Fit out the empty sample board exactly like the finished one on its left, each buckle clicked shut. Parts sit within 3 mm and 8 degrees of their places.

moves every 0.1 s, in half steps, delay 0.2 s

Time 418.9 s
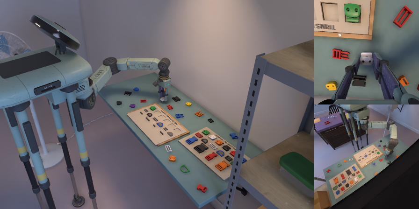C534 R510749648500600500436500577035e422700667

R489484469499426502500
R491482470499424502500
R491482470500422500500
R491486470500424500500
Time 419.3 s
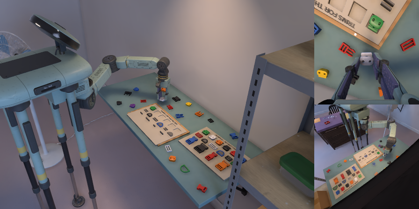C534 R508746642500600500406500533035e422696666

R489492469498422499500
R491500468498424499500
R491500470500424500500
R491500470499426502500e499488497
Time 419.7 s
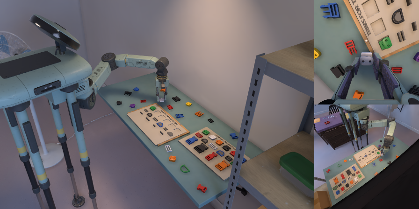C534 R506744635500600500403500476035e421691665

R489500469500424500500e499488497
R489502469500422500500
R489504469500422500500
R491508470498424499500
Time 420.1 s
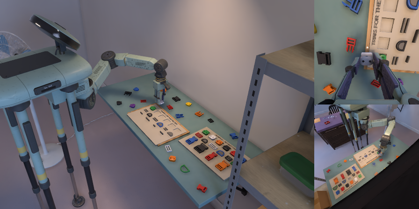C534 R504744628500600501431500428035e421688664

R491508470498424499500
R491510470500424500500
R490510468500422500500
R490510468500422500500e505498498
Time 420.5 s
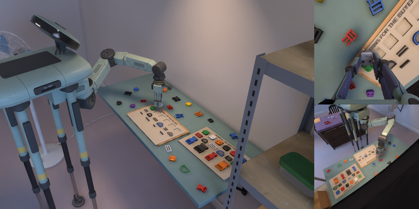C534 R502746622500600500481500402035e421684663

R491510470498424499500e506512502
R492510473498428499500e504504500
R492506477499442502500
R493504484499460502500
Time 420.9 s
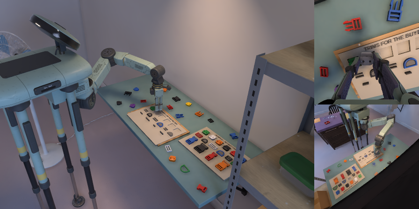C534 R500748615500600500536500407035e422683663

R497504492500480500500
hold
R500500500500498500500
hold
